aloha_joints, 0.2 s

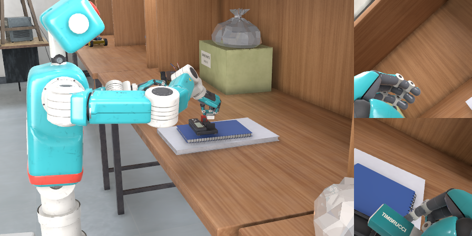R joints 90 18 -79 82 50 -68 91, 470 21 100, 12 43 -89, 97 -26 0, 12, tips 11 13 82, 10 41 83, 4 30 43, -7 28 39, -15 27 35. L joints -7 51 12 133 12 -30 54, 380 222 121, 78 -22 -58, -61 -10 -79, 30, tips 10 -11 82, 14 -51 83, 2 -51 82, -9 -52 80, -18 -53 72. Torso joints 331. Camera 9 -1139 456, 28 92 -29, 95 -30 -3
[-0.118, 0.895, 0.214, 2.314, 0.218, -0.516, 0.947, 0.48, 0.010, -0.011, 0.082, 0.014, -0.051, 0.083, 0.002, -0.051, 0.082, -0.009, -0.052, 0.080, -0.018, -0.053, 0.072, 1.575, 0.320, -1.374, 1.433, 0.870, -1.195, 1.588, 0.19, 0.011, 0.013, 0.082, 0.010, 0.041, 0.083, 0.004, 0.030, 0.043, -0.007, 0.028, 0.039, -0.015, 0.027, 0.035, 0.331]

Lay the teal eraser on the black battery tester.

[-0.117, 0.896, 0.215, 2.315, 0.218, -0.518, 0.947, 0.47, 0.010, -0.011, 0.082, 0.014, -0.052, 0.082, 0.002, -0.051, 0.082, -0.008, -0.051, 0.080, -0.019, -0.053, 0.072, 1.575, 0.227, -1.404, 1.349, 0.967, -1.065, 1.424, 0.00, 0.011, 0.021, 0.081, 0.011, 0.032, 0.081, 0.004, 0.030, 0.043, -0.007, 0.028, 0.039, -0.014, 0.027, 0.035, 0.330]
